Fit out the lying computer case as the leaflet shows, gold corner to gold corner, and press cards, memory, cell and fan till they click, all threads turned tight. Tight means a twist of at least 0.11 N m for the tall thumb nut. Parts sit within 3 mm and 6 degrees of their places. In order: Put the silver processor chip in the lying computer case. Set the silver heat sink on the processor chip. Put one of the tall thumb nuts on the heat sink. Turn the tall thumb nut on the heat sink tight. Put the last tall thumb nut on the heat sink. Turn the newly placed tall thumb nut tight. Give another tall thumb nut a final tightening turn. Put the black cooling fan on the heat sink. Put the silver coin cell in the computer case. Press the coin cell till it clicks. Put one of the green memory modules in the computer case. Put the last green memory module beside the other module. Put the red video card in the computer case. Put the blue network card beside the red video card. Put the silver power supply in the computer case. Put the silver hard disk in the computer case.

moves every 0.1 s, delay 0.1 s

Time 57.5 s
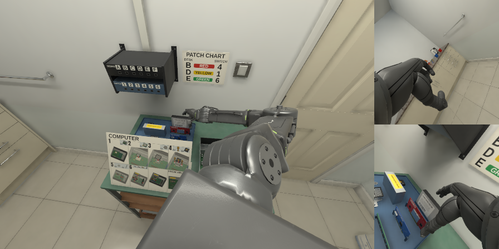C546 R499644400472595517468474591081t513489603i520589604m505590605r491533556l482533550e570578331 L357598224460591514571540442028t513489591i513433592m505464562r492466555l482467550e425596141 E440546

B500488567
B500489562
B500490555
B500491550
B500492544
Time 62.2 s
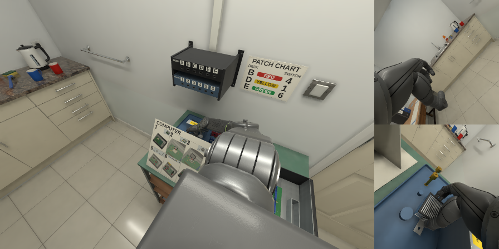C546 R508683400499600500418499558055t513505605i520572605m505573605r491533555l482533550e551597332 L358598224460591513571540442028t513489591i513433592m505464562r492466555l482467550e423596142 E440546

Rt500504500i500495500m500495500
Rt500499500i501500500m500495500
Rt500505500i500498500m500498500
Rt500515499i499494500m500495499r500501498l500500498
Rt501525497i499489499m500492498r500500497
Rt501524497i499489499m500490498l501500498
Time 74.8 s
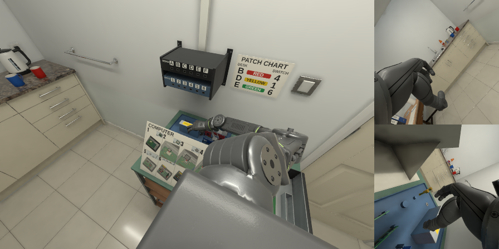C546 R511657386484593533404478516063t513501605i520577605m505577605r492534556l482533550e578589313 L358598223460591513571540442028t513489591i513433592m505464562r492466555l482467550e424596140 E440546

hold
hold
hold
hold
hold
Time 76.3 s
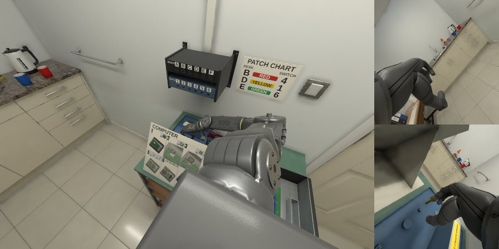C546 R495668385493600505406492532032t513516605i520561605m505561605r492534556l482533550e563584333 L357598224460591513571540442028t513489591i513433592m505464562r492466555l482467550e423596142 E440546

R461507517487527492500i500501500m500499500
R469498521495529495500t500504499i500497500m500496499r500500499
R480495521503526498500t500502500i500499500m500499500r500499500
R490498517506521500500t500507499i500497500m500497499r500500499
R496500510506512501500t499500500i500501500m500501500r499500500
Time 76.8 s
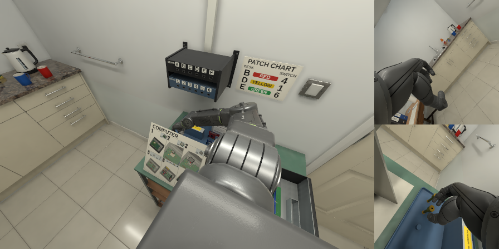C546 R483669393501600497424502565026t513521604i520559605m505558605r492534555l482533550e550584341 L358598224460591514571540442028t513489591i513433592m505464562r492466555l482467550e423596142 E440546

Ri500501500
Rr500500501
Rt500498500
hold
R501500499
R500506500
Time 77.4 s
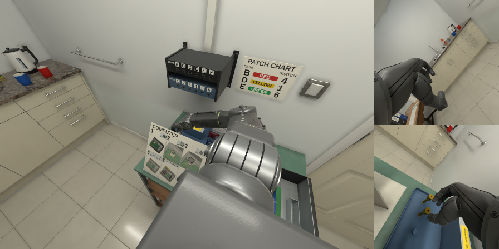C546 R483670394500600500427500568028t512519604i520560605m505559605r492534556l482533550e550586340 L358598224460591514571540442028t513489591i513433592m505464562r492466555l482467550e423596142 E440546

R500513501500501500500
R500517501
R500516499
R500512499
R501509499
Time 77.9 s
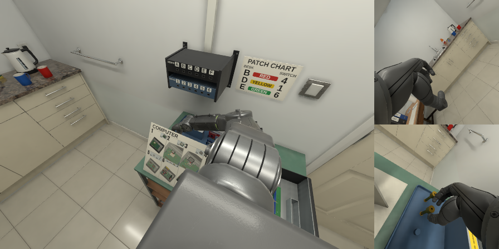C546 R482676395500600500428500569028t512519604i520560605m505559605r492534556l482533550e547591339 L358598224460591513571540442028t513489591i513433592m505464562r492466555l482467550e423596142 E440546

hold
R501502499
hold
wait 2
Rt500502500i500498500m500498500
Rt500504500i500495500m500496500
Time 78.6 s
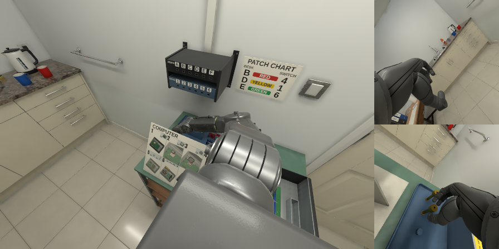C546 R482677395500600500428500569028t512519604i520559605m505559605r492534556l482533550e546592339 L358598224460591513571540442028t513489591i513433592m505464562r492466555l482467550e423596142 E440546

Rt500504500m500496500
Rt500504500i500495500m500496500
Rt500503500i500495500m500496500
Rt500503500i500495500m500496500
Rt500503500i500495500m500496500
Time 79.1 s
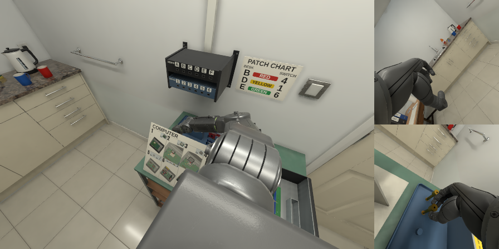C546 R482677395500600500428500569015t513524604i520552605m505552605r492534556l482533550e546592339 L358598224460591514571540442028t513489591i513433592m505464562r492466555l482467550e423596142 E440546

Rt500501500i500498500m500496500
Rt500499500i499500500m500496500
Rm500495500
Rt500502500i500498500m501500500
Rt501507499i500496499m500499499r500500499
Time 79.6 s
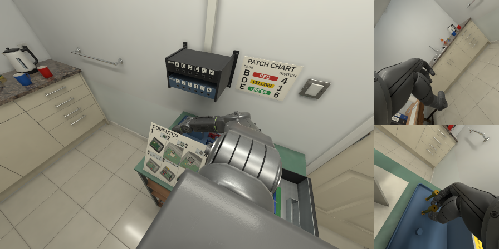C546 R482677395500600500428500569014t512523605i520551606m505548606r492534556l482533550e546592339 L358598224460591514571540442028t513489591i513433592m505464562r492466555l482467550e423596142 E440546

Rt501512497i499494498m500498498r500500497l500500498
Rt501509497i499495498l501500498
Rt501509497i499494498m500496498l501500498
Rt501508498r500500498l501500498
Rr500500498
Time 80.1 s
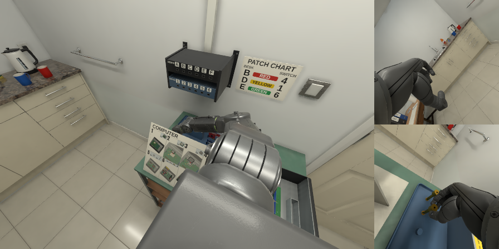C546 R482677395500600500428500569011t513525604i520550605m505548605r492534553l483533547e546592338 L358598224460591513571540442028t513489591i513433592m505464562r492466555l482467550e423596142 E440546

Rm500496499r500500498l500500498
hold
Rt501509498r500500498l500500498
hold
R501496499
R500493499i499495499r500501498l500501499
R500489499
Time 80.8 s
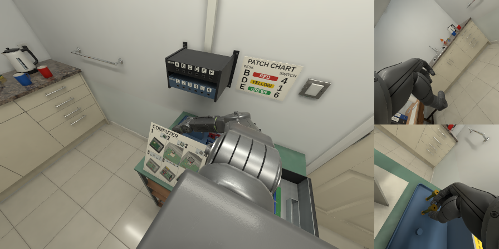C546 R483677395500600500428500569011t512525604i520549605m505548605r492534549l482533544e547591339 L358598224460591513571540442028t513489591i513433592m505464562r492466555l482467550e423596142 E440546

R500485499
R502476501501500500500
R502467505503501501500r499501499l500501500
R503457513507505504500
R504452520511508507500
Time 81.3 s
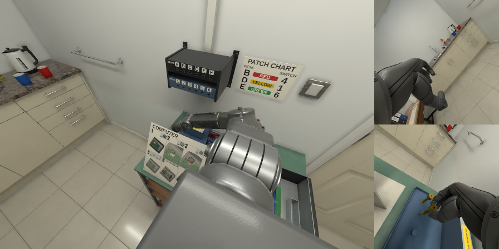C546 R483668396499600502428498570011t512525604i520550606m505548605r492535548l482534544e551585340 L358598224460591514571540442028t513489591i513433592m505464562r492466555l482467550e423596142 E440546

R505451522513513507500t501510497i499494498r500501500l500501499
R506452516513515506500t502512497m499495498
R506450499508518501500t502513496i498493497m499495497
R505448481502518495500r500500499
R503451469496514491500
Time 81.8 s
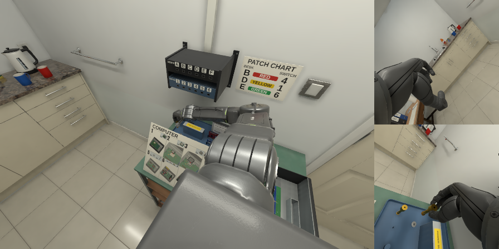C546 R484647402495598518444482581010t513526604i520550606m505548605r491536547l482535543e560580337 L358598224460591513571540442028t513489591i513433592m505464562r492466555l482467550e423596142 E440546

R501460467493509490500i499492497
R501475476494505493500
hold
R502497495
hold
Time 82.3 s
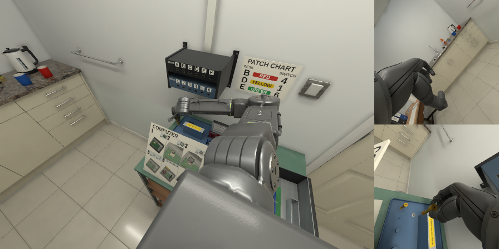C546 R485634393506599512453492588010t513526604i521550605m504548604r491536547l482535542e562574339 L358598224460591514571540442028t513489591i513433592m505464562r492466555l482467550e423596142 E440546

hold
hold
hold
B497500498
R500499499 B488501494
B476502487
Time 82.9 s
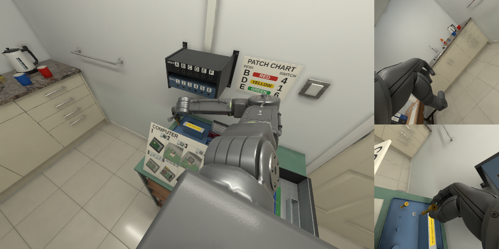C546 R486634392507599512453493588010t513526604i521550605m504548604r491536547l482535542e564574338 L358598224460591513571540442028t513489591i513433592m505464562r492466555l482467550e424596142 E440546

B463504481
B451505475
Rt500508498i498494498m501498499 B442506471
B437506467
B434507465
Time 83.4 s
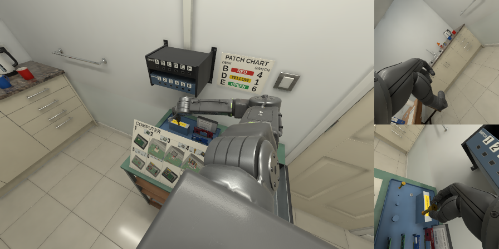C546 R486634392507599512453493588011t512526604i520550606m505548605r491536547l482535542e567574336 L358597224460591514571540442028t513489591i513433592m505464562r492466555l482467550e425596141 E440546

Rm500497499 B434507465
B436507467
B442507470
B449506474
B460504479
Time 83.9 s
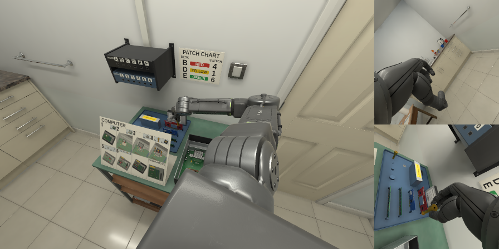C546 R485634393506599512453493588011t512525604i520550605m505549605r491536547l482535542e563574338 L357597224460591514571540442028t513489591i513433592m505464562r492466555l482467550e423596142 E440546

B472502485
R497501501500500499500 B486501492
R496502502
hold
hold
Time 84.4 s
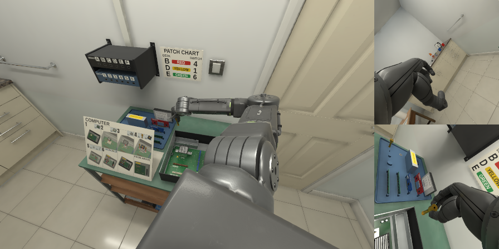C546 R485634393507599512453493588011t512525604i520550605m505549605r491536547l482535542e560574340 L357597224460591514571540442028t513489591i513433592m505464562r492466555l482467550e422596143 E440546

hold
hold
Rt502509498r500500501
hold
hold
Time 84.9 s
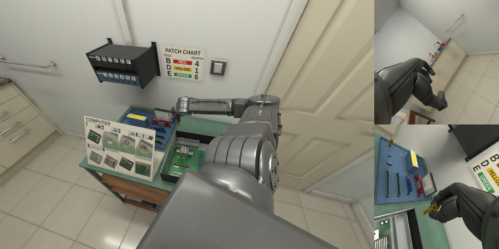C546 R485634392507599512453493588011t512525605i520550606m505548605r492536547l482535542e561574339 L358597224460591514571540442028t513489591i513433592m505464562r492466555l482467550e423596142 E440546

R500499500
R505495499496498500500
R510491498492497500500
R517493496488494500500
R522498494485491501500
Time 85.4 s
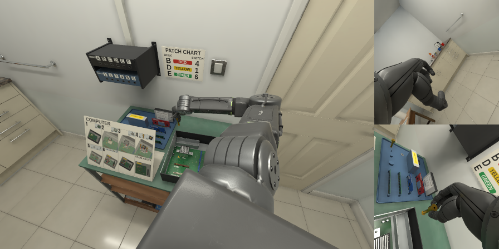C546 R487633392507600506451498587011t513525605i520550606m505548605r492536548l482535543e564573338 L358598224460591514571540442028t513489591i513433592m505464562r492466555l482467550e423596142 E440546

R525506491483488502500t501511497i499493498m500496499r500500499
R527513488484486503500t501512496
R528523482487484504500t502513496i499492497m499495498
R528532476490482505500
R525541469496481505500r500501500
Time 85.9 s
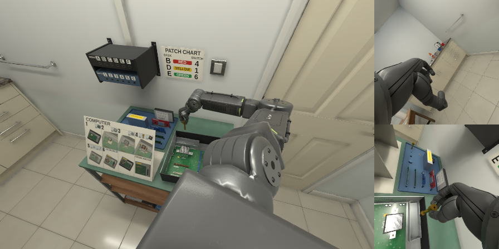C546 R498638387504599485434514574010t513526604i520550606m505548605r492536547l482535542e571576331 L358598224460591514571540442028t513489591i513433592m505464562r492466555l482467550e423596142 E440546

R521546465502481505500e516518474
R515550463508482505500e515519472
R510550464512484504500t501508498i498494498m500498499e512519473
R506544470512488503500t501509498i498493498
R503535478510492502500t501510497m500497499
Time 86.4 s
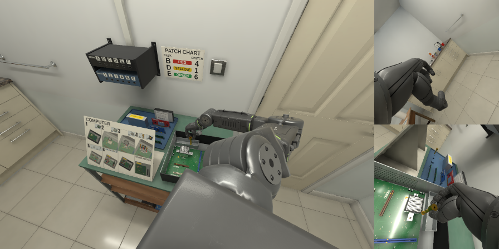C546 R505659373501600493416505555011t513526604i520550606m505548605r492536547l482535542e576585320 L357598224460591513571540442028t513489591i513433592m505464562r492466555l482467550e423596142 E440546

R501521487506496501500t501512496i499492497m500496498
R500510494503498500500t501509498i499494498m501497499
Ri499493498
Rm500497499
R501498499i498494498
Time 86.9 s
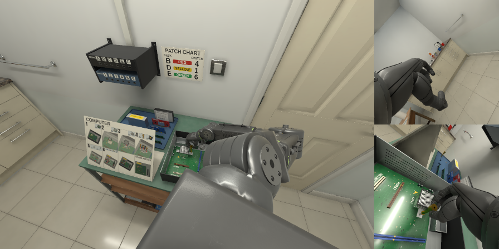C546 R505666369500600500413500550011t512526605i521550606m506548605r492536547l482535542e576588317 L357598224460591514571540442028t513489591i513433592m505464562r492466555l482467550e423596143 E440546

hold
hold
hold
R501501499
R501503499
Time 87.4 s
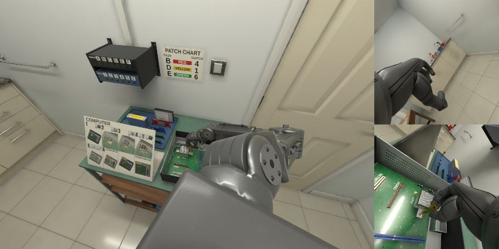C546 R505666369500600500414500550011t512526605i520550606m505548605r492536547l482535542e577588317 L357598224460591514571540442028t513489591i513433592m505464562r492466555l482467550e423596143 E440546

R500504499
R500504499
R500504499
R501504499
R501504499
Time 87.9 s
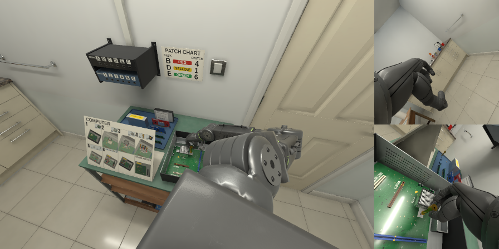C546 R505668369500600500414500550011t512526605i520550606m505548605r492536547l482535542e576589317 L357598224460591514571540442028t513489591i513433592m505464562r492466555l482467550e423596142 E440546

R501504500
R501504500
R500504500
R501504499
R501504499
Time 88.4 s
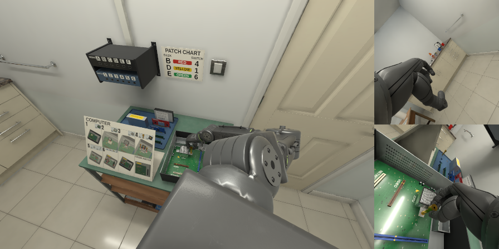C546 R505670369500600500414500550011t512525605i520550606m505548605r492536547l482535542e575590317 L357598224460591514571540442028t513489591i513433592m505464562r492466555l482467550e423596142 E440546

R501503499t503511497
R500499499t503512496i499494498
Rt503513496i499493498m500496498
hold
hold
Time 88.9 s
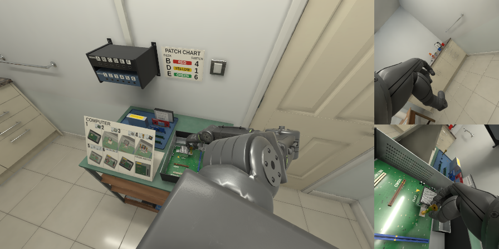C546 R505671369500600500414500550011t513525605i520549606m505548605r492536547l482535542e575590317 L357598224460591514571540442028t513489591i513433592m505464562r492466555l482467550e423596143 E440546

hold
hold
R500500499500503500500t502513496
R500500499500517500500
R500500499500533500500
R500499499500546500500
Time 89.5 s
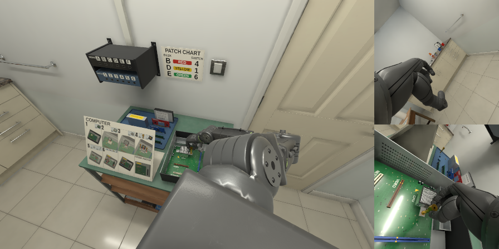C546 R505671369500600499422501563010t512525604i520549606m505548605r492536547l482535542e574596310 L357598224460591513571540442028t513489591i513433592m505464562r492466555l482467550e423596142 E440546

R500499499500551500500
R500499499500553500500
R499500500500553500500
R499500499500553499500e440540465
R499499499500550499500e448528481
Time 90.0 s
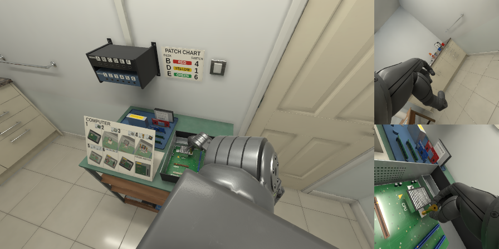C546 R505671369500600498488501599010t511526604i520549606m505548605r492536547l482535542e555620287 L357598224460591514571540442028t513489591i513433592m505464562r492466555l482467550e423596143 E440546

R499499499501535499500t505513496
R499499500501519500500
hold
R499499500
hold
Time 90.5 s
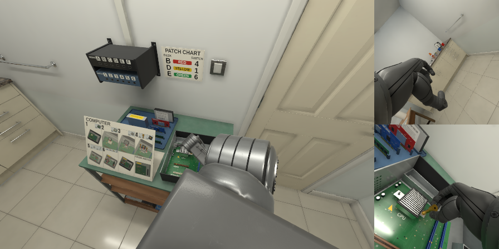C546 R505671369500600499519501598010t511526604i520549606m505548605r492536547l482535542e546624285 L357598224460591514571540442028t513489591i513433592m505464562r492466555l482467550e423596143 E440546

Rt505510497i499495498m500496498
R499500499500498500500t502503499i500498499m500499499
R500500499500494500500t500499500i500501500m500501500
R500500499500476500500t500499500i500502500m500501500
R500500499500456500500t500498500i500502500m500502500e553471522
R501500499500442500500t500498500i500502500m500502500
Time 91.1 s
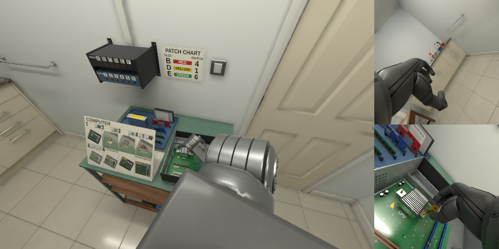C546 R505671369501600499496501600015t511524604i520551606m505551605r492536547l482535542e555621287 L358598224460591514571540442028t513489591i513433592m505464562r492466555l482467550e423596143 E440546

R502499499500436501500t501496500i500506500m500505500r500499501l500499501
R502499499499435501500t501497500m500505500r500500503l501498502
R501499499499437501500t501500500r500499504l500499503
R501499499499448501500t501502500m500501500r500497504l501498504
R501499500500461501500r500498504l500499505
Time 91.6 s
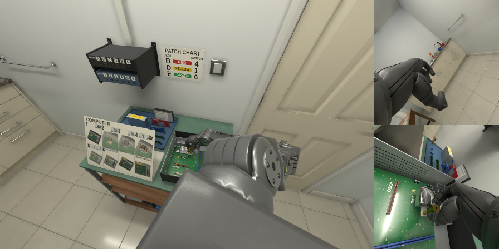C546 R505671368501600499417501556022t512522604i520556606m505556605r492535551l482533546e575590317 L357598224460591514571540442028t513489591i513433592m505464562r492466555l482467550e423596143 E440546

R503499502500471500500t501501500r500499504e484448553
R503499502501475500500
R502498501500473500500
R500498499500461501500r500500501
R500498498499448501500
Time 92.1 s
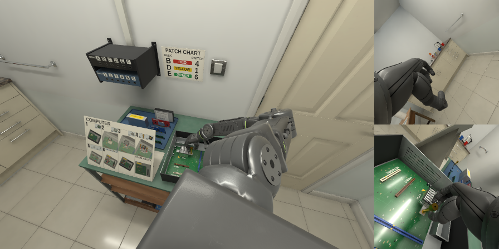C546 R506671369502600500401502515021t512522604i520557606m505556605r492534555l482533549e571583327 L358598224460591514571540442028t513489591i513433592m505464562r492466555l482467550e423596142 E440546

R499499499500439501500
R498499500500439501500
R499498500500456500500
R500498500500477500500
hold
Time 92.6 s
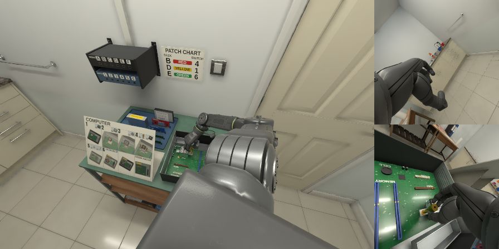C546 R505671368500600500416500445021t512522604i520557606m505556605r492534555l482533549e561590331 L358598224460591513571540442028t513489591i513433592m505464562r492466555l482467550e423596142 E440546

hold
hold
hold
hold
hold
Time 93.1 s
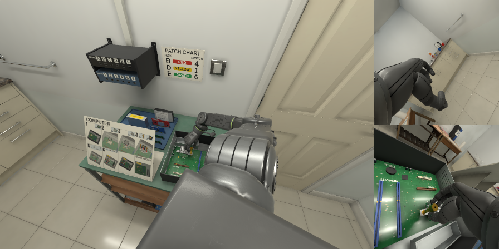C546 R505671369500600500417500444021t512522604i520557606m505556605r492534555l482533549e560590332 L357598224460591513571540442028t513489591i513433592m505464562r492466555l482467550e423596142 E440546

R501500500
hold
R501500499
hold
hold
hold
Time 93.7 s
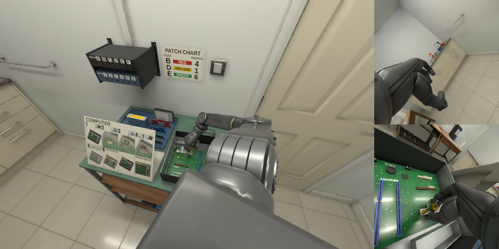C546 R505671369500600500417501444021t512522604i520557606m505556605r492534555l482533549e560591332 L358598224460591513571540442028t513489591i513433592m505464562r492466555l482467550e423596142 E440546

Re499505497
Ri499498500m500499500e499511493
Rt500504500i499494500m500495500
R501499499500502500500
Rt500504500i500494500m500495500
R500499500500504500500t500504500i500499499m500495500
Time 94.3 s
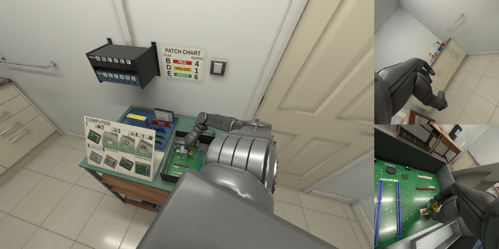C546 R505671369500600500416500445014t513525604i520553606m505552605r492534555l482533549e560593330 L358598224460591514571540442028t513489591i513433592m505464562r492466555l482467550e423596142 E440546

R500500500500518500500t500499500m500495500
R501500499500538500500t500503499i500495499m500499499
R502500499500555500500t501508498i499492499m500498498r500500498l501500499
R502499499500562499500t501510497i499492498m500498498l501500498
R502499499500563500500t502511497m500497498r500500497e529495472
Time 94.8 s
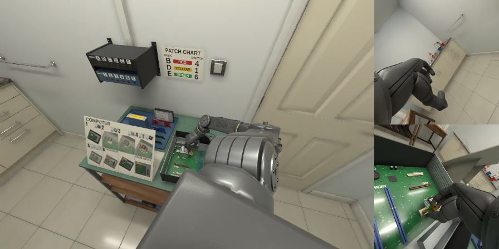C546 R505671369501600500401501488011t511527604i521551606m505549605r492534554l482533549e569592323 L358598224460591514571540442028t513489591i513433592m505464562r492466555l482467550e423596142 E440546

R500499498501562501500t503510497i498491497m500496498l501500498e520513462
R499499498501562502500r500500498l500500498
R499498499502563501500t504510497r500500498
R500498500502565500500t506511497r500500498l500500498
R500498500502566500500r500500498
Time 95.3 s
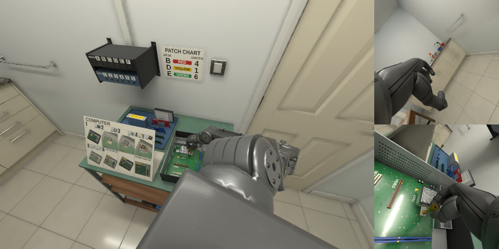C546 R505671368501600498430502572010t510527604i520550606m505549604r492533551l482533546e569607299 L357597224460591513571540442028t513489591i513433592m505464562r492466555l482467550e422596142 E440546

R499499499501566500500e430558443
R498499499500566500500m500498499r500501498l500501499e437539469
R498499500500552499500e457521491
R498499500501531499500
hold
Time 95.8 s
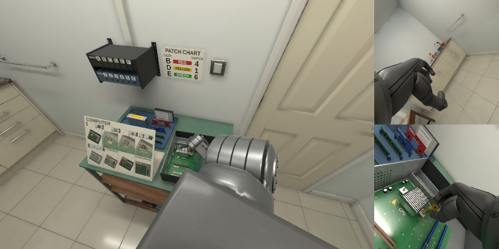C546 R506671369500600499513501599010t511526604i520550606m505549604r492534549l482534544e549624286 L357598224460591514571540442028t513489591i513433592m505464562r492466555l482467550e423596143 E440546

R499499500t506512496r499501499l500501499
hold
R500500500
hold
hold
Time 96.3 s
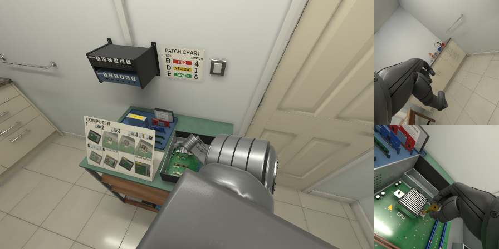C546 R506671369500600500519500598010t511526604i520550606m505548604r491535548l482535543e548624286 L357598224460591514571540442028t513489591i513433592m505464562r492466555l482467550e423596143 E440546

Rt507513496r500501499
hold
R499499500t503507499i499496499m500499500
R498499500500499500500t499501500i500499500m500501500r500499500
R498499501500488500500t499499500i500501500
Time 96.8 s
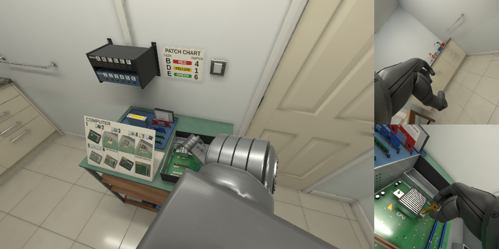C546 R506671369500600500519500598011t512526604i520550606m505548604r491536547l482535543e548624286 L357598224460591514571540442028t513489591i513433592m505464562r492466555l482467550e423596143 E440546

R498499501500468500500t500499500i500501500m500502500
R500499500500449500500t501498500i500502500m500502500
R501500499500439500500t501498500i500503500m500503500
R502500499499436501500t501498499i500503500m500503500e562431564
R501500499499435501500
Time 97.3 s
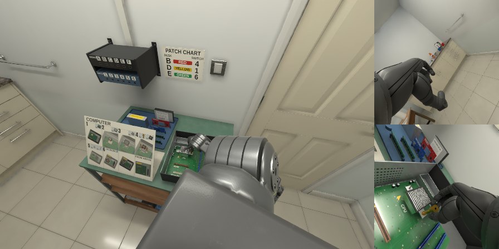C546 R505671369501600500461500592018t511522605i520553606m505552604r491535547l482535543e569609299 L358598224460591514571540442028t513489591i513433592m505464562r492466555l482467550e423596143 E440546

R501499499499442501500t501500500i500503500m500502501r500500503l500499503
R501499500499457501500m500502500r500499503
R502499500499471501500i500501499m500502500r500499506l501498503
R502499500500479500500l501499503e478449551
R503499501501482499500l500499503e489483520
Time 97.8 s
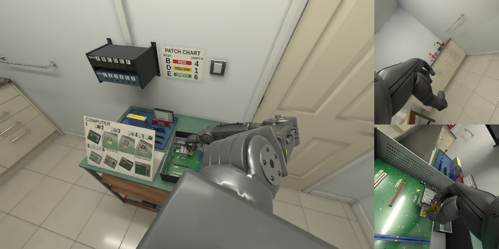C546 R505671368500600499410501544021t512522604i520556605m505555605r492534552l482533546e571576331 L357598224460591513571540442028t513489591i513433592m505464562r492466555l482467550e423596142 E440546

R502499501501483499500r500500502l500500502
R501498499500482500500
R501498498499474501500r500500501l501500501
R500499498500460500500
R499500499500446501500l500500501
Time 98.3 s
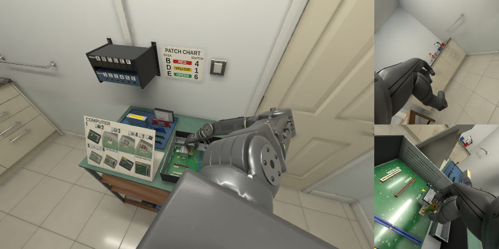C546 R506671369501600500401501515021t512522604i520556605m505556605r492534555l482533549e570584327 L357597224460591514571540442028t513489591i513433592m505464562r492466555l482467550e423596143 E440546

R498499499500438501500
R499499500500445501500
R500498500500465500500
hold
R502499498500496499500
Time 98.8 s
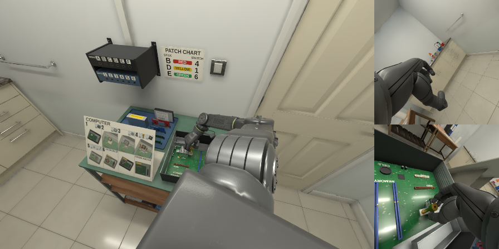C546 R505671368500600500416500446021t512522604i520556605m505556605r492534555l482533550e560590331 L358598224460591513571540442028t513489591i513433592m505464562r492466555l482467550e423596142 E440546

hold
hold
R501499500
hold
hold
